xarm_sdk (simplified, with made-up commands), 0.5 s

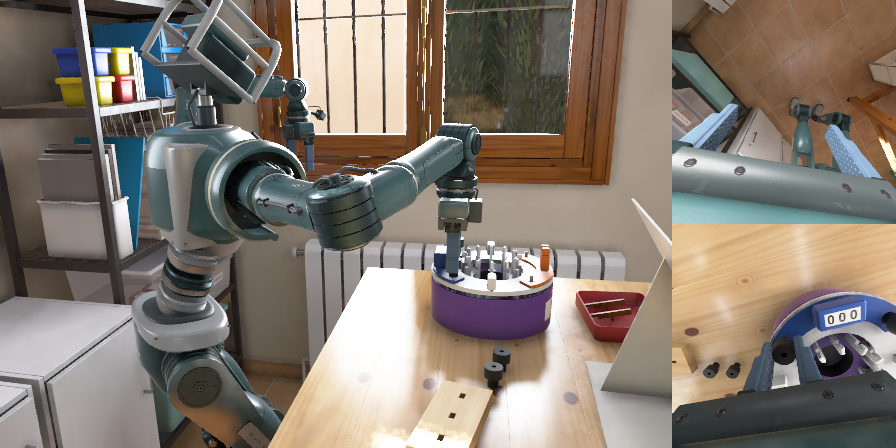R 318 -432 122, -2 0 -100, 69 72 -1, 25. L 385 324 186, 0 0 -100, 0 -100 0, 110. Base. Camera -310 -1176 465, 46 85 -27, 88 -48 -3
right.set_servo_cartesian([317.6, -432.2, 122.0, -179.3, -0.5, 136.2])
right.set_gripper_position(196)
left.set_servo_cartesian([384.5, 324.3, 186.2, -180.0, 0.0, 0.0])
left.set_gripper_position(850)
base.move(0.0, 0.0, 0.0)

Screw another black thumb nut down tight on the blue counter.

right.set_servo_cartesian([317.1, -432.4, 121.9, -179.2, 0.9, 73.6])
right.set_gripper_position(136)
left.set_servo_cartesian([384.5, 324.5, 186.1, -180.0, 0.0, 0.0])
base.move(-0.2, 0.0, 0.0)
